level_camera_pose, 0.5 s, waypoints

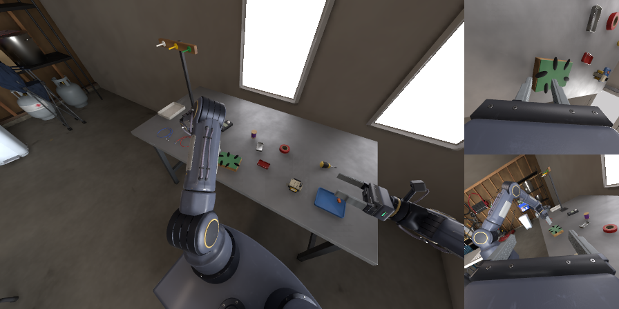R 357 454 248, -81 7 59, 57 36 74, 110. L -95 668 583, 54 83 -15, 80 -56 -23, 39. Camera 736, 0 77 64, 100 0 0
R589614312419507559557536574110 L476667396554583485580444477039

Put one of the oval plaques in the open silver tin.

L479671395554583485580444477036
